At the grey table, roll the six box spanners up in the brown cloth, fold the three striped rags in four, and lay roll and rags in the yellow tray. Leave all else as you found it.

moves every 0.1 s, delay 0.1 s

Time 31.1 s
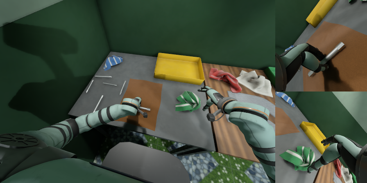C554 R582607313500596529500471596081t513490603i518589604m503590605e614602218 L500644323500600500475500403023t512480605i518444605m503444605e423611279 E514549

Lm500499501
hold
Li500501500
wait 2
L499496500t500504500i500496500m500496500
L498492500
L497487499500499500500t500504500i500496500
L494483500500497500500e501500502
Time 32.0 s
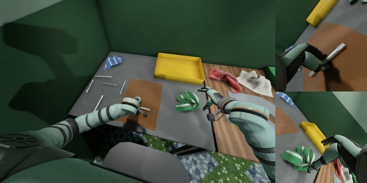C554 R582607313500596529500471596081t513490603i518589604m503590605e614602218 L500643323500600500475500403028t512481605i518440605m503440606e423611279 E514549

L490483500500494500500e501501499
L486486500500490500500e502504493
L482490501500487500500
L480492501500485500500
L479493501500484501500
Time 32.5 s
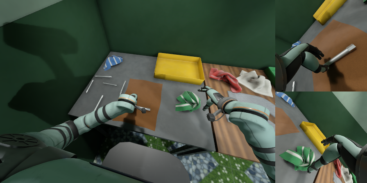C554 R582607313500596529500471596081t513490603i518589604m503590605e614602218 L494635323500600500489500401031t512483605i518439605m503439606e423613276 E514549

L478494501500484501500
L478494501500483500500
L478494501501483500500
L479494501501484501500e509506487
L479494501500484501500e511506489
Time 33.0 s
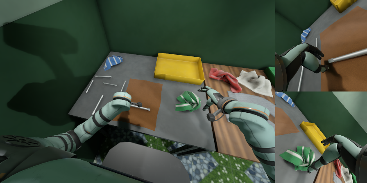C554 R582607313500596529500471596081t513490603i518589604m503590605e614602218 L481632324501600500524500403031t512483605i518439605m503439606e428618265 E514549

L478494501500484501500e513506488
L478495501500484500500e514506487
L478495501500483500500e515505489
L478496501500483501500
L477497501500484501500
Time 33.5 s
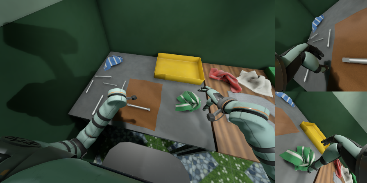C554 R582607313500596529500471596081t513490603i518589604m503590605e614602218 L470630325501600499550499414031t512483605i518439605m503439606e434621260 E514549

L476499501500484501500
L475502501500484501500
L474504501501484500500
L474504501501484500500e501500497
L474503501500484501500e503500499
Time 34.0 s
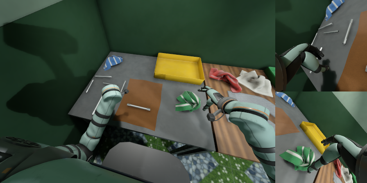C554 R582607313500596529500471596081t513490603i518589604m503590605e614602218 L455631327501600500577499436031t512483605i518439605m503439606e439622255 E514549

L474504501500484501500e505500500
L475504501500484500500e505500501
L475503501500483500500
L475504502500484501500
L476507502500486501500
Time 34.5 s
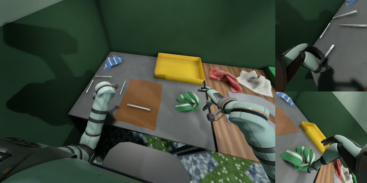C554 R582607313500596529500471596081t513490603i518589604m503590605e614602218 L441634328501600499593499463031t512483605i518439605m503439606e443622255 E514549

L479510501501488500500
L485514501501493500500
L490517500500496501500
L494515500e486499498
L498512500
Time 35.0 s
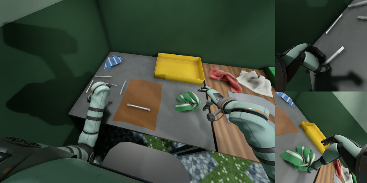C554 R582607313500596529500471596081t513490603i518589604m503590605e614602218 L433641329500600500598500478031t512483605i518439605m503439606e440622255 E514549

L499508499
L500505499
hold
hold
hold
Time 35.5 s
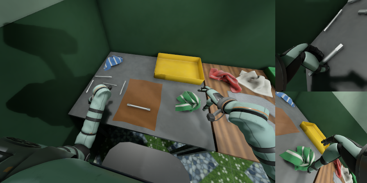C554 R579608315500596530500470596081t513490603i518589604m503590605e612603220 L430646330500600500598500479031t512483605i518438605m503439605e434623256 E514549

Lt500496500i500503500m500503500
Lt500494500i500505500m500505500
Lm500505500
Lt500494500i500506500m500506500
Lt500494500i500506500m500506500
Lt500494500i500506500m500506500
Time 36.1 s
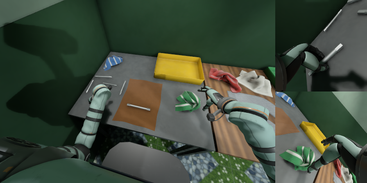C554 R579608315500596530500470596081t513490603i518589604m503590605e612603220 L430646330500600500598500479022t512479605i518444606m503445606e434623256 E514549

Lt500493500i500506500m500506500
Lt500492500i500506500m500506500
Lt500496499i500506499m500501499
Lt501493498i500503499m500502499
Lt501487496i499505498m501504498
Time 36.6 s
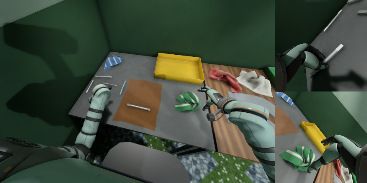C554 R579608315500596530500470596081t513490603i518589604m503590605e612603221 L430646330500600500598500479014t512477606i518451606m503450606e434623256 E514549

Lt502482495i499507497m501505498
Lt502481495i499509497m501506498
hold
hold
hold
L499498499
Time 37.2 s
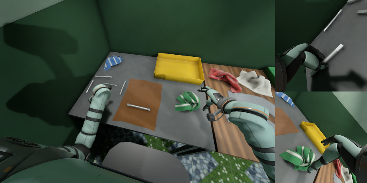C554 R579608315500596530500470596081t513490603i518589604m503590605e612603220 L430646330500600500598500479012t512475605i517451606m504451606e434623256 E514549

L499495499
L500489500
L502483499
L505481498500502499500
L508482499500505499500
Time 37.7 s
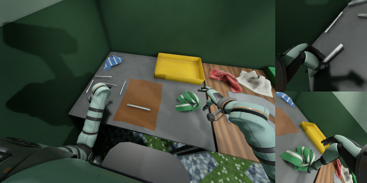C554 R582607313500596529500471596081t513490603i518589604m503590605e614602218 L433641328500600500598500478011t513475605i517451606m504451606e440622255 E514549

L513486500499509499500
L517489500498512498500e501500503
L521491500498514497500
L522492500498515497500
L523493499498516497500
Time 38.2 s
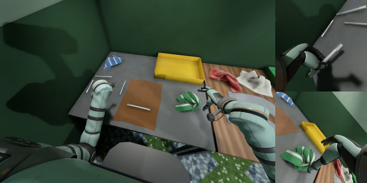C554 R582607313500596529500471596081t513490603i518589604m503590605e614602218 L442634329504600497591495458011t513474605i517451606m504451606e443622257 E514549

L523493499498516497500
L523493500498516496500
L523492501498516496500e500499506
L523492500498516497500
L522493500498516497500
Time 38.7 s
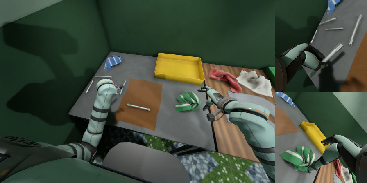C554 R582607313500596529500471596081t513490603i518589604m503590605e614602218 L455630329507599491575489435010t513474605i517451606m504451606e443622258 E514549

L522494500498516496500t501485495i500510496m500506497
L522494500498516497500
L522495500497516498500
L522498501497516498500e500498510
L522500501497516498500t501483495i499508497e496497512
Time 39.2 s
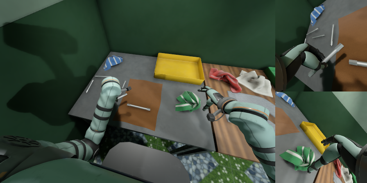C554 R582607313500596529500471596081t513490603i518589604m503590605e614602218 L469628329508598483548482414010t513475605i518452605m504451605e445621263 E514549

L521501501496516498500e497497512
L521501501496516499500
L521501500497516499500
L522501500497516499500e493495516
L521501501496516499500e488492521
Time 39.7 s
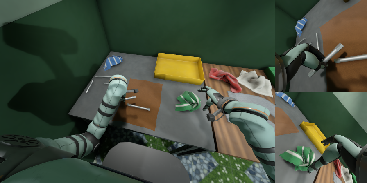C554 R582607313500596529500471596081t513490603i518589604m503590605e614602218 L480629329503597476522476406010t512475605i518452605m504451605e445620268 E514549

L521501501496516498500e488490523
L521502501497516499500e493491520
L521502500497516499500e499493517
L521503500496515499500
L520507499497512499500
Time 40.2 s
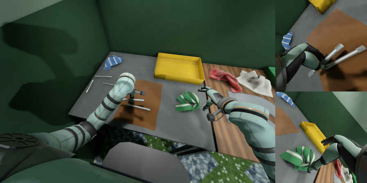C554 R582607313500596529500471596081t513490603i518589604m503590605e614602218 L492631330495595469492469405010t512475605i518452605m504451605e441615278 E514549

L518512498498509499500
L514516498499506499500
L509517498
L504514498
L501510499500500499500
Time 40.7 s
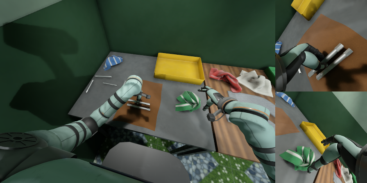C554 R581607313500596529500471596081t513490603i518589604m503590605e614602218 L501639329491594467477465409010t512475605i518452605m504451605e442614281 E514549

L500506499
L500503499
hold
Lm499504498
hold
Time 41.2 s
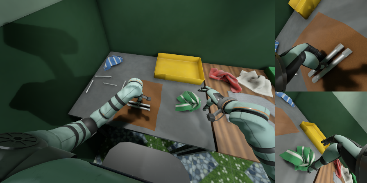C554 R582607313500596530500470596081t513490603i518589604m503590605e614602218 L502642329491594466477465409010t512475605i518452605m504451605e442614281 E514549

hold
Lt501491498i500504499m501502500
Lt501500500i500501500m501500500
Lt500501500i500499500m501499500
Lt500502500i500498500m500499500
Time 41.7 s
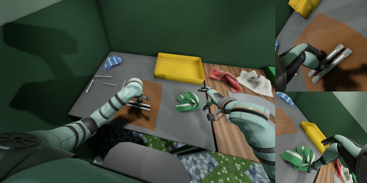C554 R581607313500596529500471596081t513490603i518589604m503590605e614602218 L502642329491594466477465409012t512476605i518451606m504451606e442614281 E514549

Lt500502500i500498500m500498500
Lt500503500i500497500m500497500
Lt500504500i500497500m500496500
hold
hold
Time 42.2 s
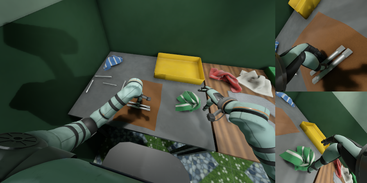C554 R581607313500596529500471596081t513490603i518589604m503590605e614602218 L502643329491594466477465409018t512479605i518448606m504447606e442614281 E514549

hold
hold
hold
L498495499t501503500i500494500m500495500
L498491500t501504499i500492499m500493499
L496486502501500500500t501503499i500493500
